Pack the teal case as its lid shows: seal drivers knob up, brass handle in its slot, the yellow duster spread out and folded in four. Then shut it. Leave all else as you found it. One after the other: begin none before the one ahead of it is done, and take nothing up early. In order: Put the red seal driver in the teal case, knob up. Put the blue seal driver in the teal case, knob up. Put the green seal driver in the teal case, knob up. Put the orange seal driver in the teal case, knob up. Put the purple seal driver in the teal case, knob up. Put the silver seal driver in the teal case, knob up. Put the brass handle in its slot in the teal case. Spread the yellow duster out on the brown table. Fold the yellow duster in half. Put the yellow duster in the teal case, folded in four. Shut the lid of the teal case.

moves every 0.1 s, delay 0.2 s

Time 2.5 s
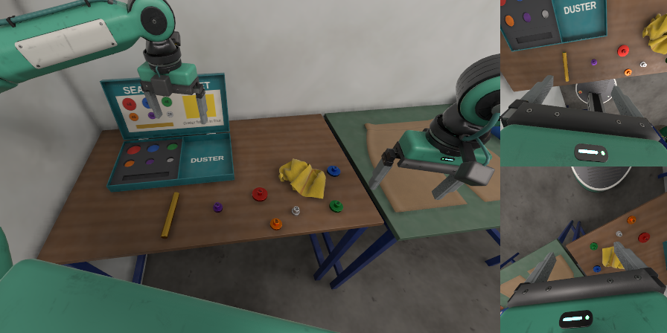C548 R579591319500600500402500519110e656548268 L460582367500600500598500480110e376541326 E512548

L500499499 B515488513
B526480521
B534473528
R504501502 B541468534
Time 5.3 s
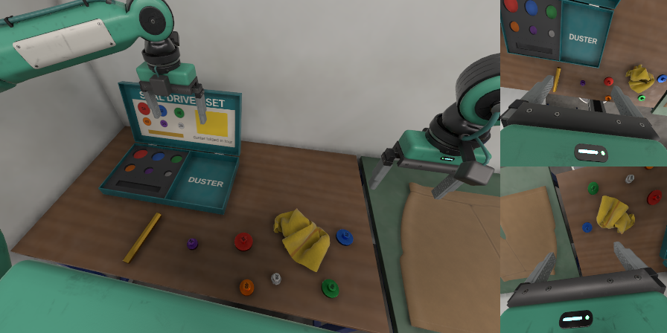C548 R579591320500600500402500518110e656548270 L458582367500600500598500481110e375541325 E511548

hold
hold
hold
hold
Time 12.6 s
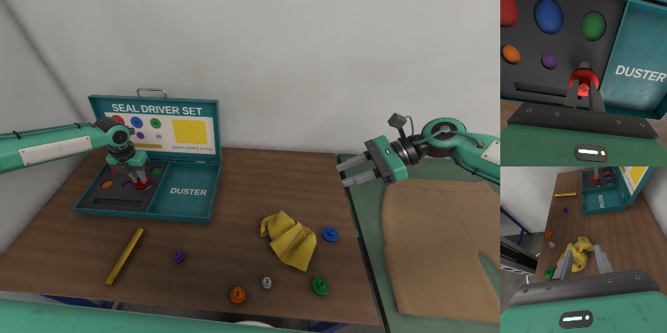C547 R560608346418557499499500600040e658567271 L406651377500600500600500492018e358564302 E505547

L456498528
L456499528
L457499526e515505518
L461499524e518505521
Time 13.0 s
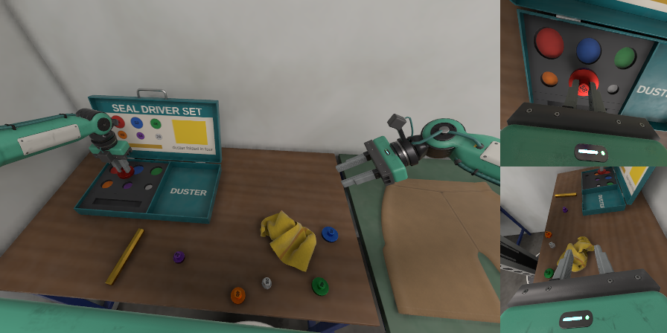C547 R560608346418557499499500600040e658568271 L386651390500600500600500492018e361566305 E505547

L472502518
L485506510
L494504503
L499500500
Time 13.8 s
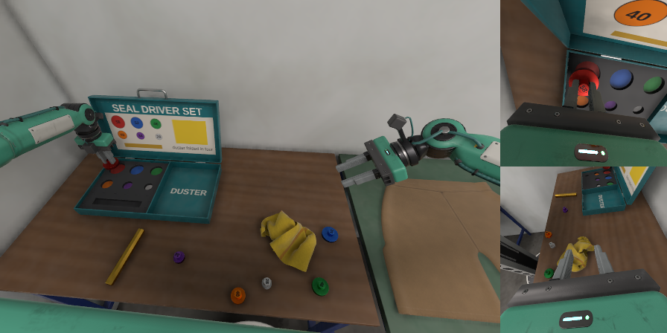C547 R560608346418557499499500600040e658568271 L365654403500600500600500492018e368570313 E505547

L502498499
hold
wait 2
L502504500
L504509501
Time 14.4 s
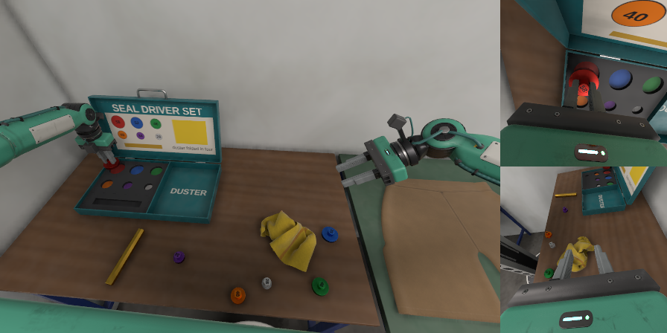C547 R560608346418557499499500600040e658568271 L366654403500600500600500492018e368569313 E505547

L504511501
L502510500
L501509500
L501507499
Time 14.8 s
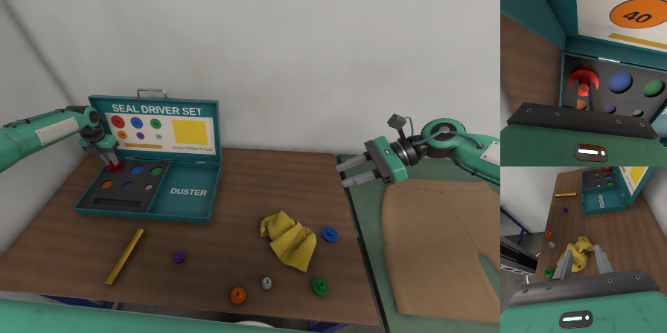C547 R560608346418557499499500600040e658568271 L367657404500600500600500492018e370572315 E505547

L501506498
L500505499
L500502499
hold
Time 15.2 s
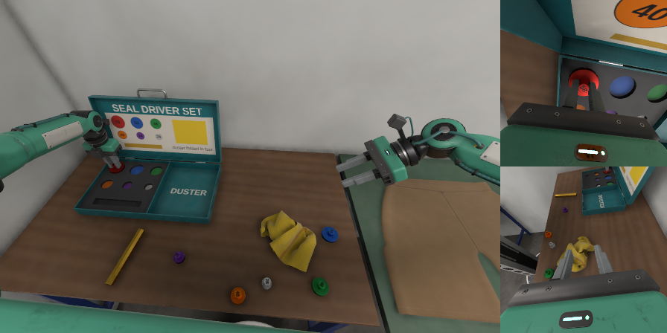C547 R560608346418557499499500600040e658568271 L367662404500600500600500492018e371574315 E505547

hold
L500499499500500500522
hold
hold
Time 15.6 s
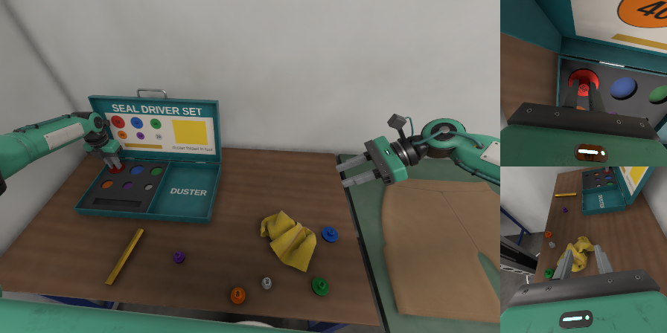C547 R560608346418557499499500600040e658568271 L367662404500600500600500492019e372574316 E505547

hold
L501493498500500500506
L501483498
L505472497e494484497
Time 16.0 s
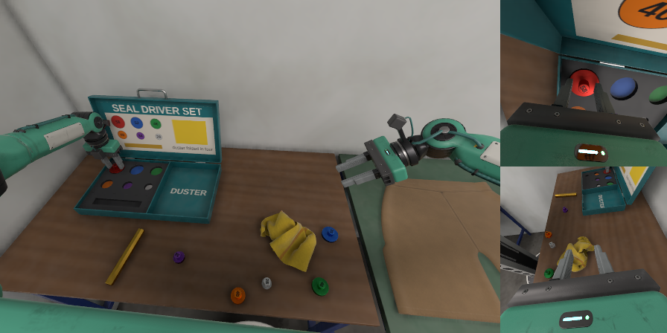C547 R560608346418557499499500600040e658568271 L367662404500600500600500492047e372575316 E505547

L514464494
L528468490
L542483485
L550496482
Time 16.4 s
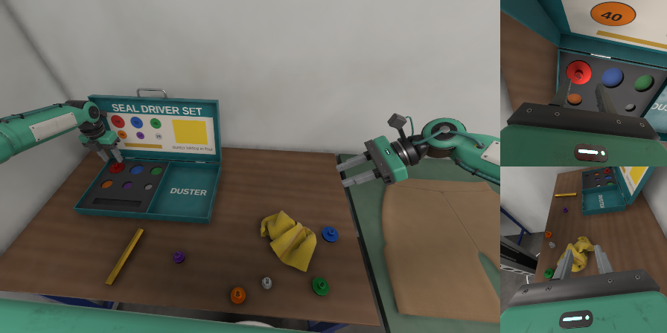C547 R560608346418557499499500600040e658568271 L371650403500600500600500492046e368568313 E505547

L552500482e499494498
L552500481
L552499481
L552499481
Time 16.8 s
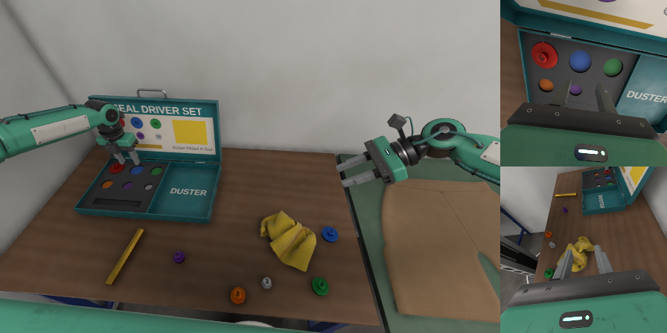C547 R560608346418557499499500600040e658568271 L393648395499600500600501492046e365564310 E505547

L552499482e509499510
L552500482e511498512
L552500482e514500515
L551499481e515502515
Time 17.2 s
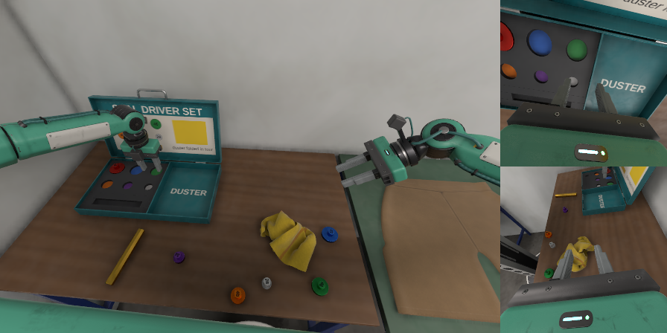C547 R560608346418557499499500600040e658568271 L416648388499600500600501492046e366564312 E505547

L551499481e517503516
L552500481e521502519
L551500482e522502519
L551499482e525503520
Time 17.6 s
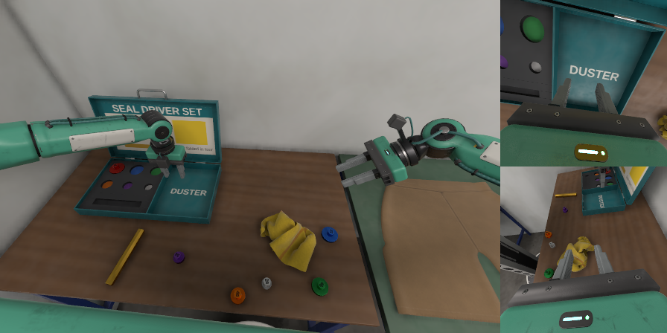C547 R560608346418557499499500600040e658568271 L436648381499600500600501492046e372564318 E505547

L552500481e527505520
L552500481e529505520
L551499482e532505520
L550499482e535504520
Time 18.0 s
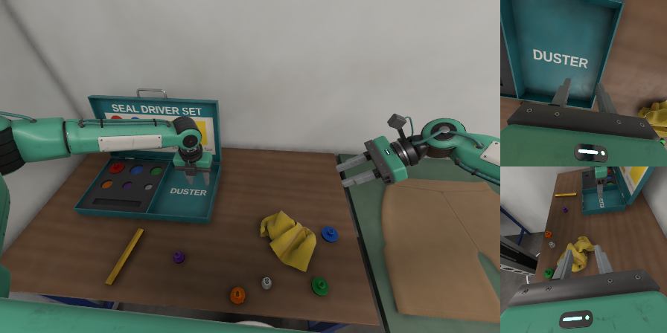C547 R560608346418557499499500600040e658568271 L459648373499600500600501492046e382565326 E505547

L551500482e537505519
L551500481e539505518
L551499481e540505516
L550499482e541507514
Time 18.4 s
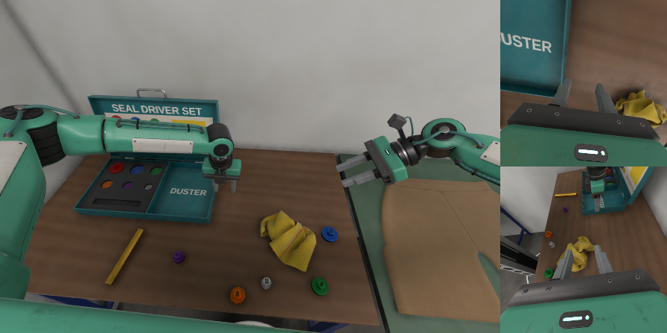C547 R560608346418557499499500600040e658568271 L484649364499600500600501492046e397566335 E505547

L550499482e542507512
L550500481e547505511
L551500482
L551500482
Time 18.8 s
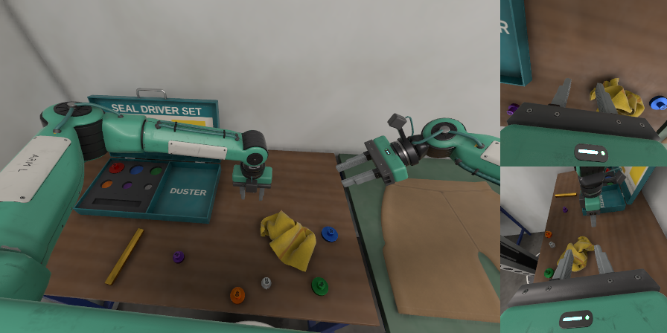C547 R560608346418557499499500600040e658568271 L507648356499600500600501492046e415568341 E505547

L550500481
L550499481e548506500
L550499482e550504498
L551499482e551505495
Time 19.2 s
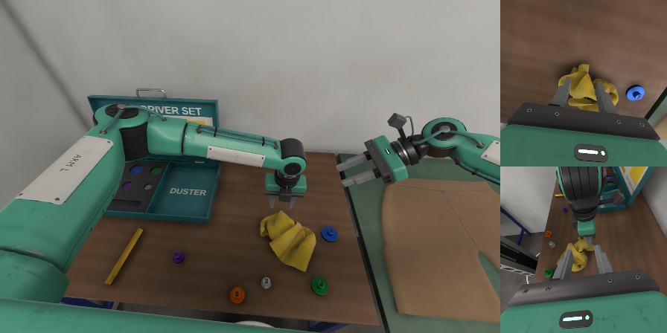C547 R559608346418557499499500600040e658568271 L527649349499600500600501492046e436571344 E505547

L539500485e539506494
L519499492e519503496
Le504501499
hold
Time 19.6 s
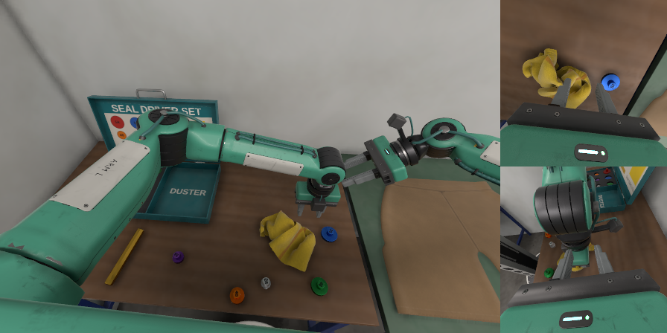C547 R559608346418557499499500600040e657568271 L549649342499600500600501492046e456573343 E505547

hold
hold
hold
hold
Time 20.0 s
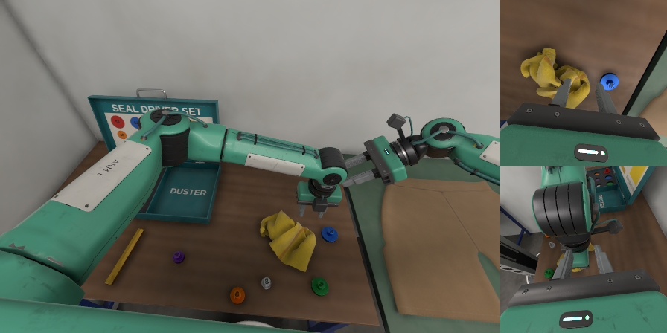C547 R559608346418557499499500600040e658568271 L549649342500600500600500492046e457573343 E505547

L497499499
hold
hold
hold
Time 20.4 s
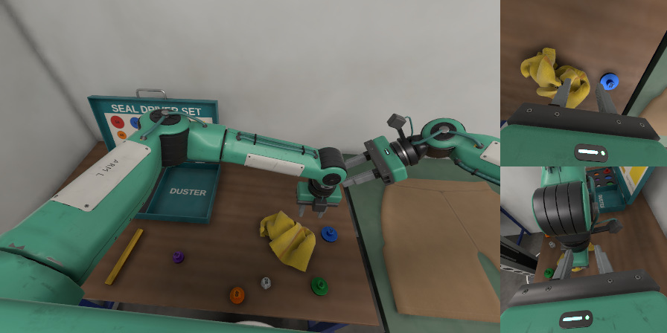C547 R559608346418557499499500600040e657568271 L549649342500600500600500492046e457573343 E505547

R507499498
R517499497
R529499496
R539499496 L501500498
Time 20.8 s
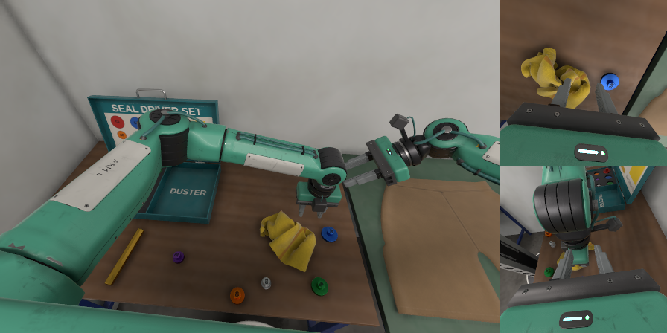C547 R561608346418557499499500600040e658568270 L549649342500600500600500492046e457573343 E505547

R543499495 L508502496
R545499495 L517504493
R544498495e504495485 L525506491
R540499495e503495488 L528508490
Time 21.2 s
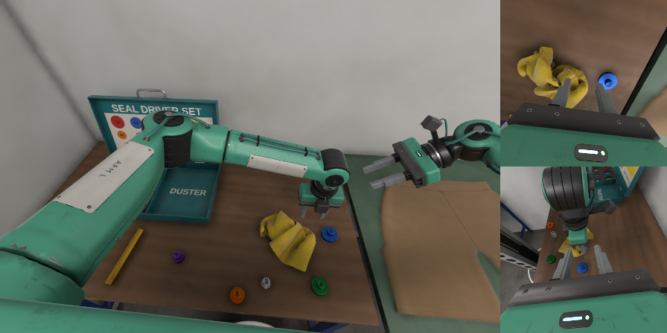C547 R577608345418557499499500600040e661567261 L550650341500600500600500492046e459574342 E505547

R530499496e502497492 L527512490
R518499497 L524516491
R508499499 L516521494
L508524497
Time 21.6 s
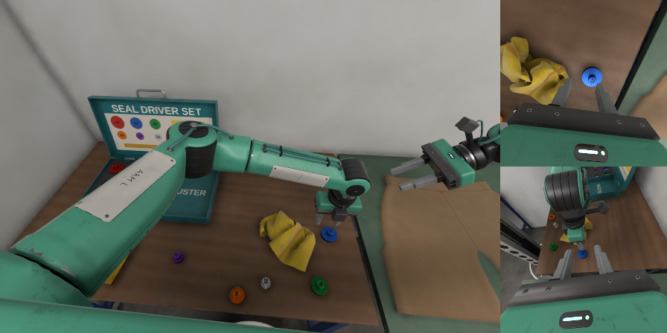C547 R595608343418557499499500600040e662565255 L563655337499600500600501492046e470577339 E505547

R498499499 L503523498500500499500e508514493
L500519499e505510495
L499511499
hold
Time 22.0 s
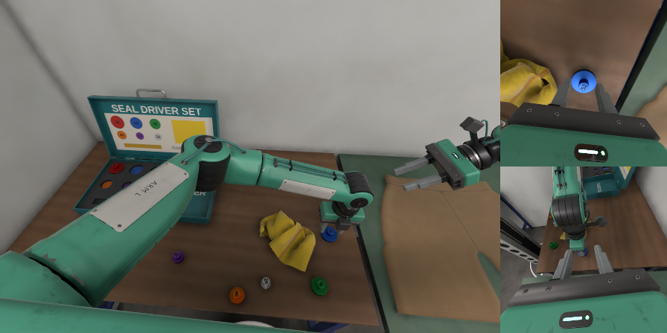C547 R596608343418557499499500600040e662565254 L567664336500600500600500492046e477584335 E505547

hold
hold
L499498497
L499498496500500500460
L499498497500500500460
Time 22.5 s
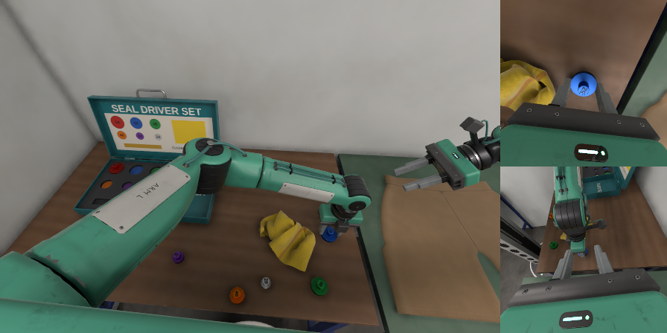C547 R596608343418557499499500600040e662565254 L568667336500600500600500492046e477585334 E505547

L499499498500500500460
L499499499500500500477
L499497499
L499489499
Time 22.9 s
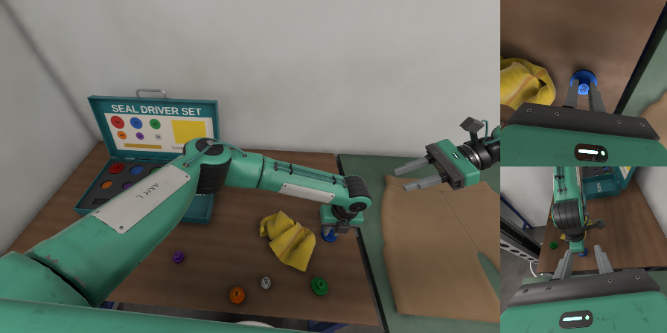C547 R596608343418557499499500600040e662565254 L568667335500600500600500492019e477585334 E505547

L499477500
L498462500
L495453500e493472509
L482455505
